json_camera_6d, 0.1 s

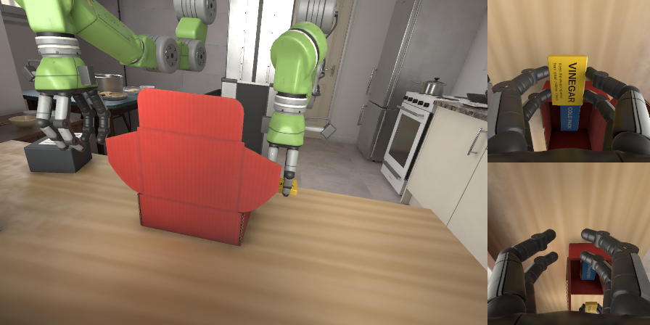R -314 -43 482, 1 94 35, 20 -35 92, 34, tips 19 -25 146, 18 25 146, -18 25 147, -18 -25 146. L 72 41 524, -9 92 38, -18 36 -91, 44, tips 19 28 146, 18 -32 146, -18 -32 146, -18 29 146. Base. Camera 1103, 9 -91 -40
{"right": {"position": [-0.314, -0.043, 0.482], "rotation": [-0.980, -0.061, 0.189, 0.198, -0.348, 0.916], "gripper": 0.034, "thumb": [0.019, -0.025, 0.146], "index": [0.018, 0.025, 0.146], "middle": [-0.018, 0.025, 0.147], "ring": [-0.018, -0.025, 0.146]}, "left": {"position": [0.072, 0.041, 0.524], "rotation": [0.980, 0.148, -0.136, -0.181, 0.365, -0.913], "gripper": 0.044, "thumb": [0.019, 0.028, 0.146], "index": [0.018, -0.032, 0.146], "middle": [-0.018, -0.032, 0.146], "ring": [-0.018, 0.029, 0.146]}, "base": [0.000, 0.000, 0.000]}

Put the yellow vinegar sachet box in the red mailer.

{"right": {"position": [-0.314, -0.043, 0.482], "rotation": [-0.980, -0.061, 0.189, 0.198, -0.347, 0.917], "gripper": 0.034, "thumb": [0.019, -0.025, 0.146], "index": [0.018, 0.025, 0.146], "middle": [-0.018, 0.025, 0.147], "ring": [-0.018, -0.025, 0.146]}, "left": {"position": [0.012, 0.032, 0.534], "rotation": [0.979, 0.154, -0.134, -0.183, 0.372, -0.910], "gripper": 0.030, "thumb": [0.019, 0.014, 0.143], "index": [0.018, -0.012, 0.141], "middle": [-0.018, -0.011, 0.141], "ring": [-0.018, 0.010, 0.140]}, "base": [0.000, 0.000, 0.000]}
